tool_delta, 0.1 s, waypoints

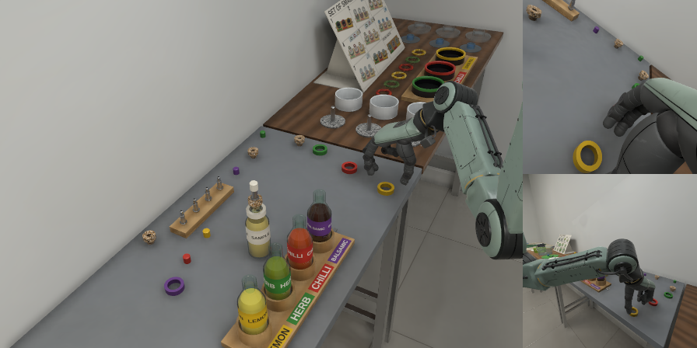R 272 760 1014, 0 100 0, -79 0 62, 66, tips 20 13 149, 31 98 150, 8 99 150, -13 49 79. Base. Camera 810, -4 59 81, 100 6 0

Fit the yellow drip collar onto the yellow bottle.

R506500513500500500488t500507500i500495500m500495500r500500500 B500500500
